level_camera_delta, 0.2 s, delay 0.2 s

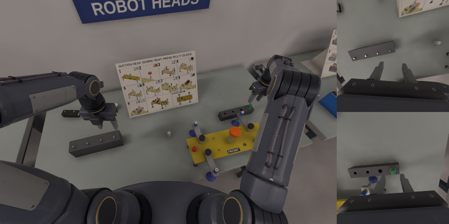R 459 624 537, 0 100 0, 96 0 27, 41. L -241 529 318, 0 100 0, 100 0 -3, 51. Base. Head 1 54. Camera 1596, 0 81 59, 100 0 0

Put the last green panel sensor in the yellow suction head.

R500534501500500500500 L500500500 B500500500
